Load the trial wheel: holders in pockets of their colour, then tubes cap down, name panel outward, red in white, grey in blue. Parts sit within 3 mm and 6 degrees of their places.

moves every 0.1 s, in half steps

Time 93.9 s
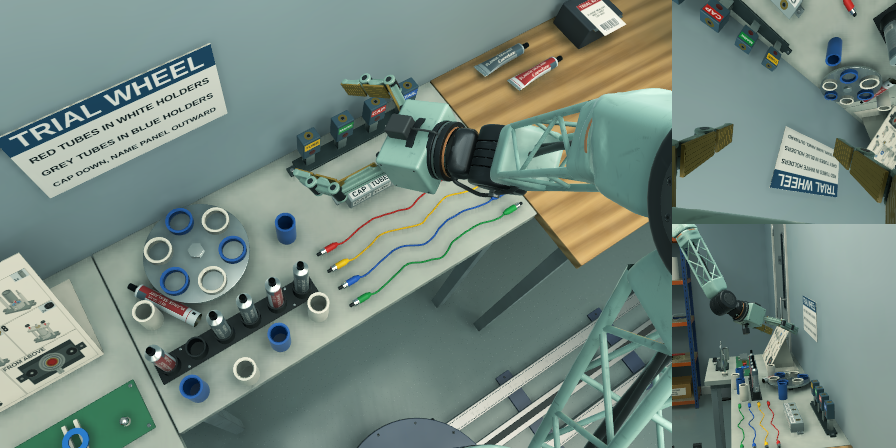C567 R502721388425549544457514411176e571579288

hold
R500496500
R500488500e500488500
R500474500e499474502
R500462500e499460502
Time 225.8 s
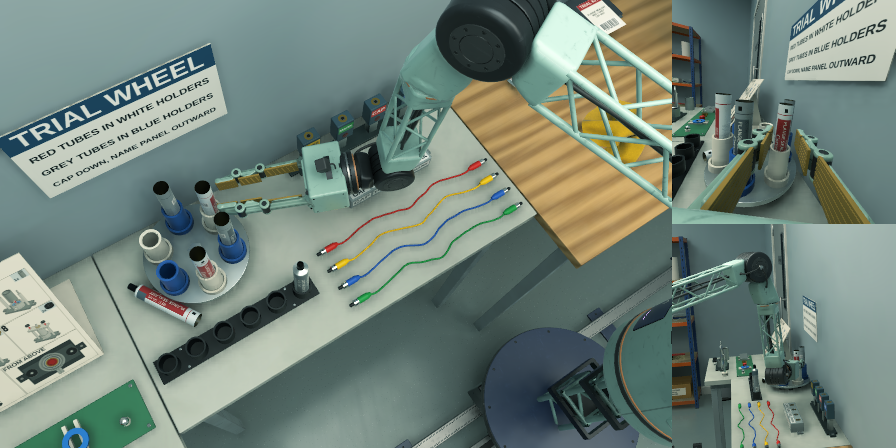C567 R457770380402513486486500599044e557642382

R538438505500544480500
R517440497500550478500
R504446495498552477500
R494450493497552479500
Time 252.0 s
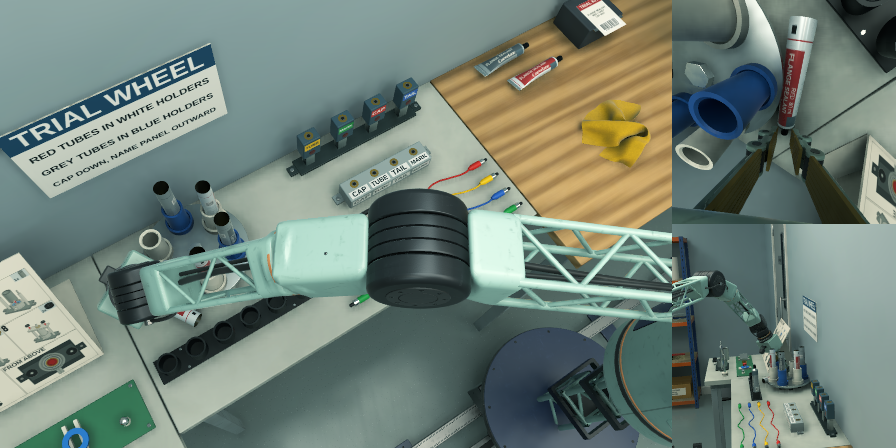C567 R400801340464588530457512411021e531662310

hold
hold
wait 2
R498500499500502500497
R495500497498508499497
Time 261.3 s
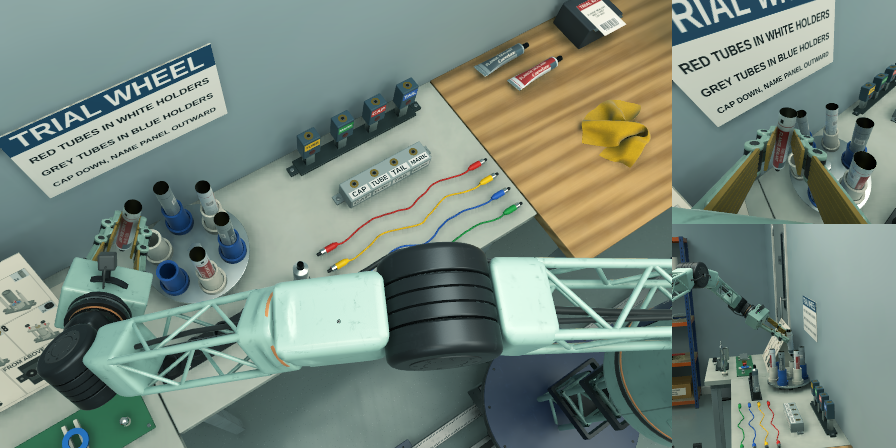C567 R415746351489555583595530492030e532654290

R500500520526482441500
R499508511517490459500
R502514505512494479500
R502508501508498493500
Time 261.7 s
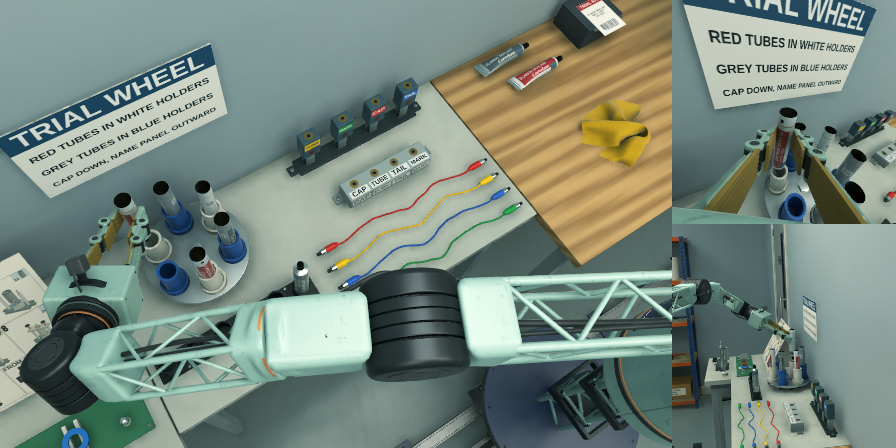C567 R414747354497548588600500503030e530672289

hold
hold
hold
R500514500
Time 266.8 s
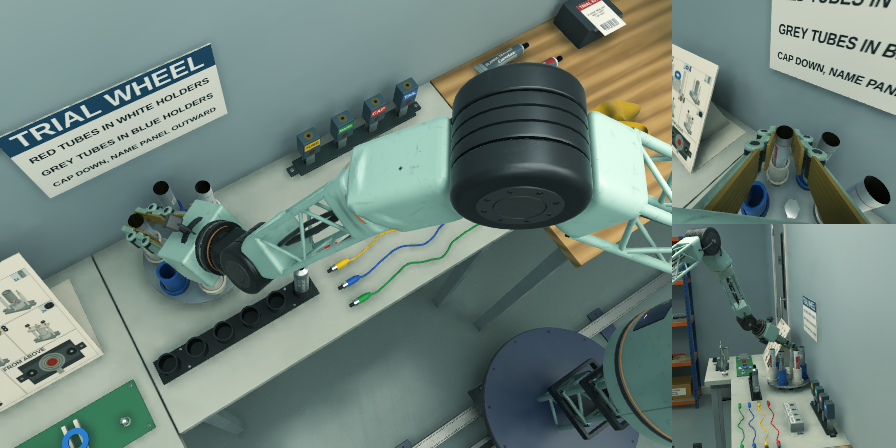C567 R416760358427556539547500588029e546617318

hold
hold
hold
R498500499500508500500
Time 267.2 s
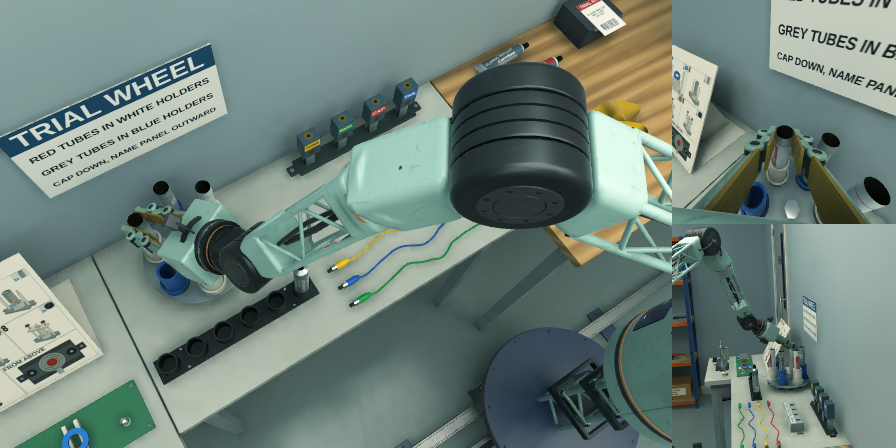C567 R416760358427556539547500588029e546617318

R498500499500516500500
R497500496502524501500
R498498499502528501500
R498500499502530501500
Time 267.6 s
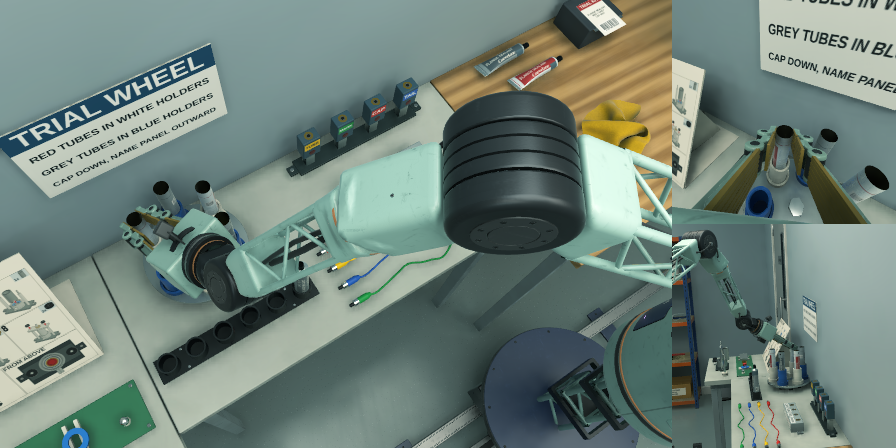C567 R415760358434556550561500579029e544619312

R498500499500532500500
R500502500500534500500
R499500497503536499500
R499500497503540499500
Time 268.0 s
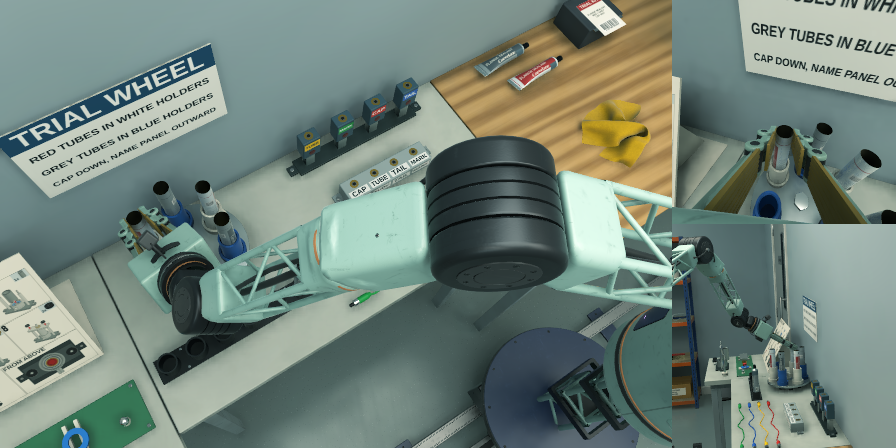C567 R415760358448556564577500563029e541625304

R499502497503542499500
R498500499502544501500
R498502499502546501500
R498504499502542501500
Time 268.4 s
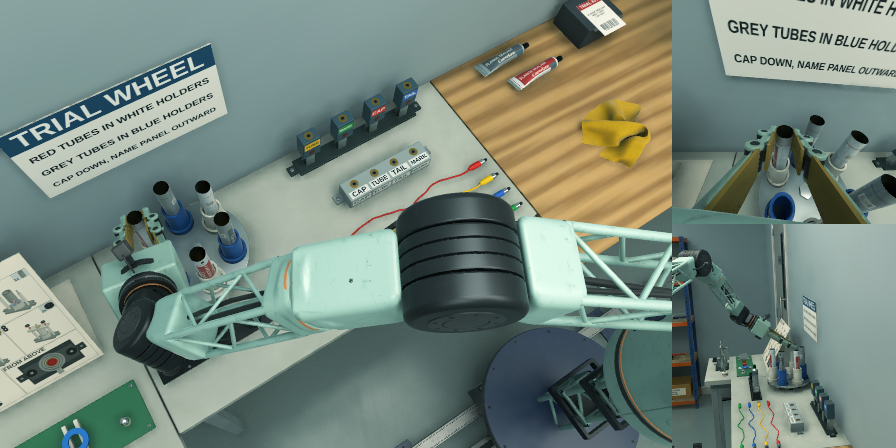C567 R415760358470557576593500537029e536639297

R498504499504538502500
R500502500504532502500
R500502500504524502500
R500502500504514502500
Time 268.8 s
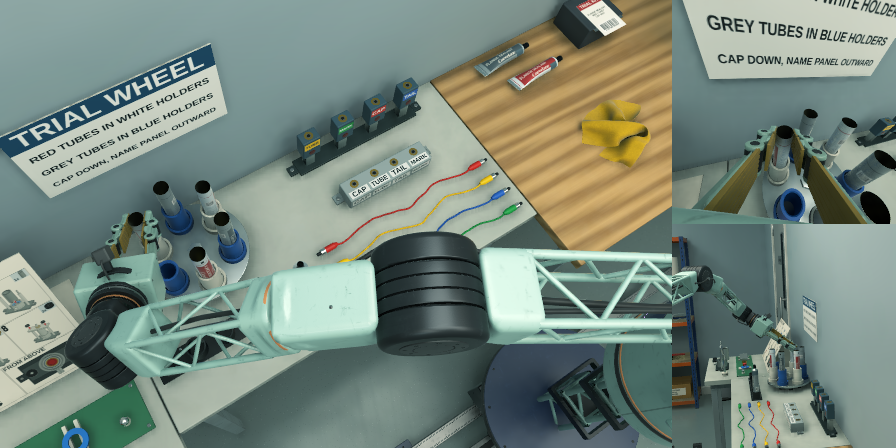C567 R415760357486557581599500517029e532657294

hold
hold
hold
R499498502503504499500
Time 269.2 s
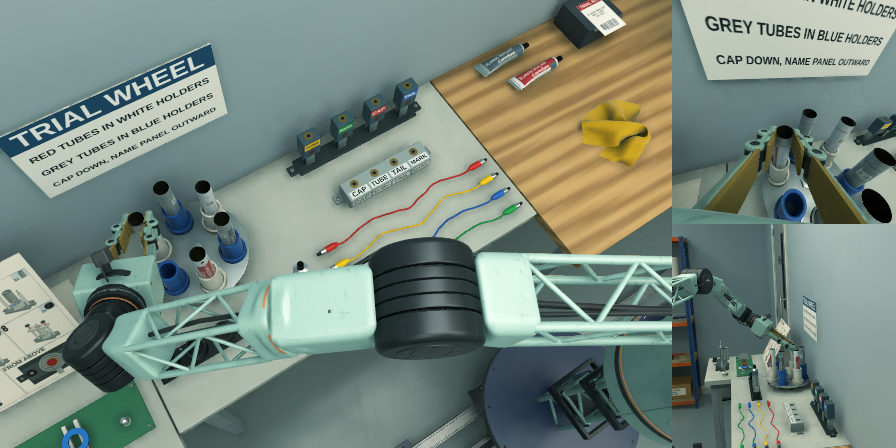C567 R415760357487556582599500516029e531659294

R499498502503510499500
hold
R500500500500504500500
hold
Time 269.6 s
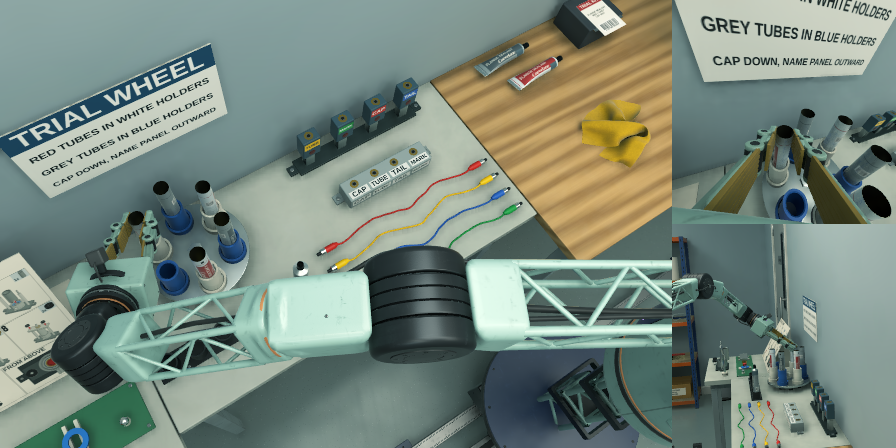C567 R415760358491556582599500511029e530665294

hold
R500502500502500501515
hold
hold
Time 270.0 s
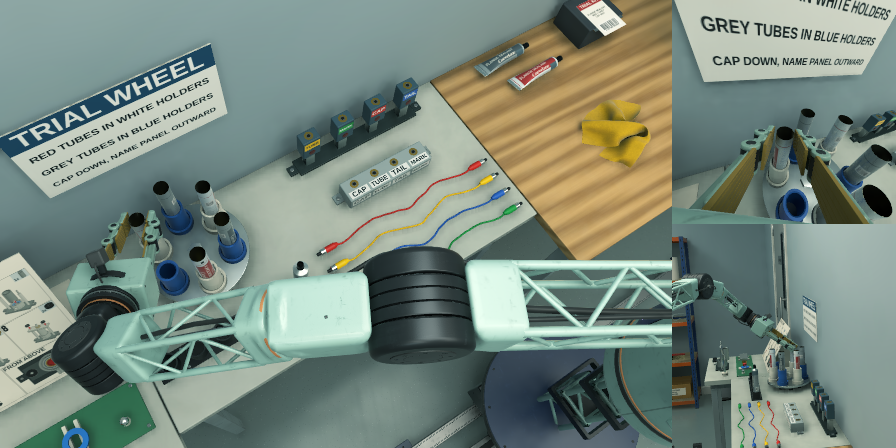C567 R415760358491555583599500511044e530665293

hold
hold
hold
hold
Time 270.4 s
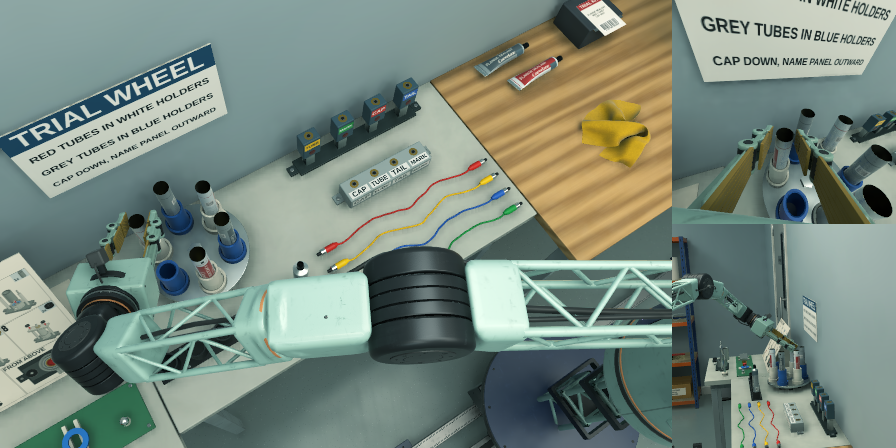C567 R415760358491555583599500511044e530665293

hold
hold
hold
hold
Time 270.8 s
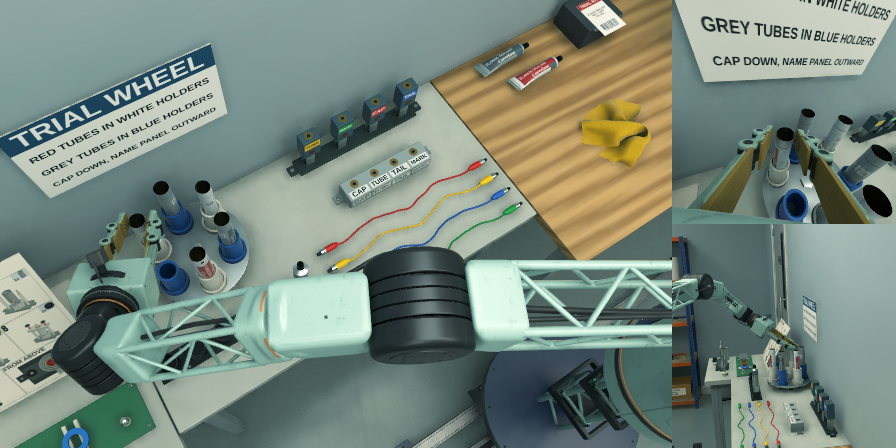C567 R415760358491555583599500511044e530665293

hold
R502486487
R502468472
R506446454
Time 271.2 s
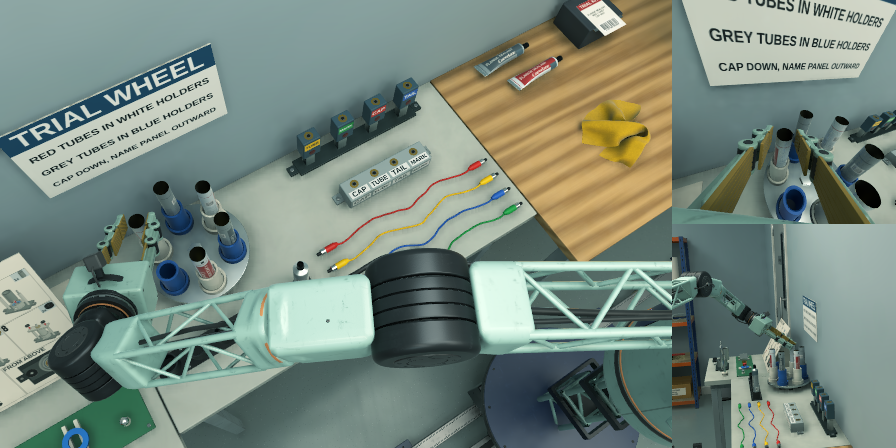C567 R415756354490555583599500511044e531663292

R513438444498500499500
R531434439
R555436435
R583456437501504498500
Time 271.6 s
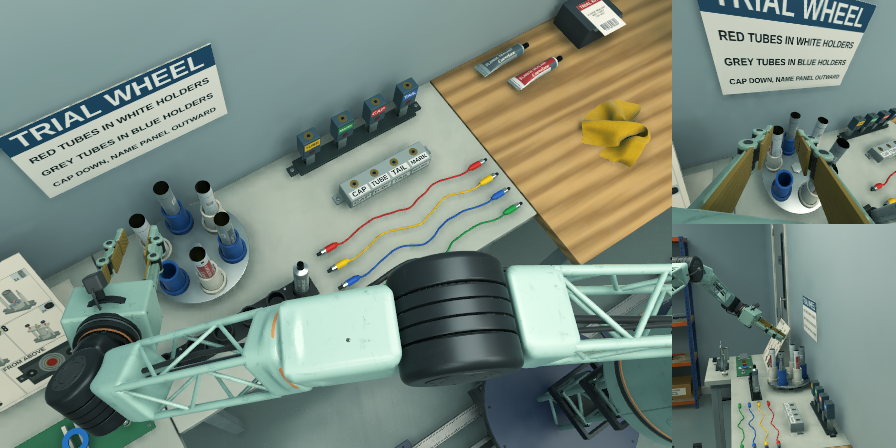C567 R423743341489555583599501512044e535646285

R607480442503508499500
R625508451510516498500
R633526457519524498500
R633548463524532496500
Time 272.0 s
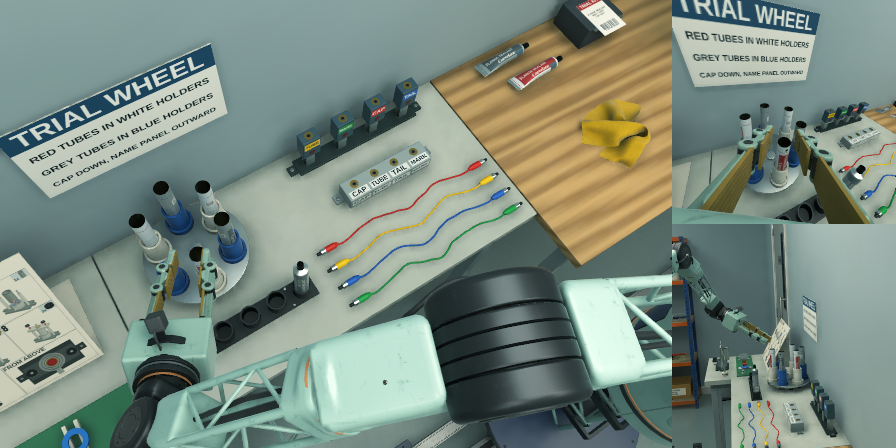C567 R448745331495547588600502504044e542630275

R629562470529536496500
R624576477530540492500
R616590480530540492500
R601600484531538490500
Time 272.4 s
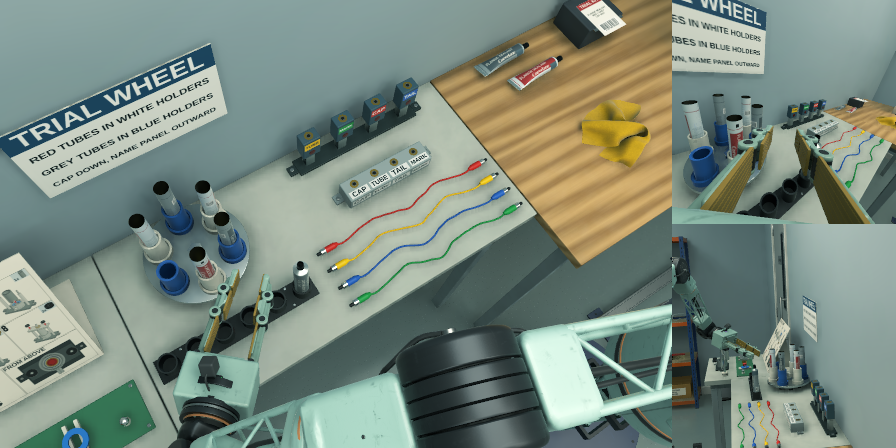C567 R472760326517530594598501482044e538647266

R587602488529534490500
R566606491524528491500
R549608494521524492500
R531592499516518494500
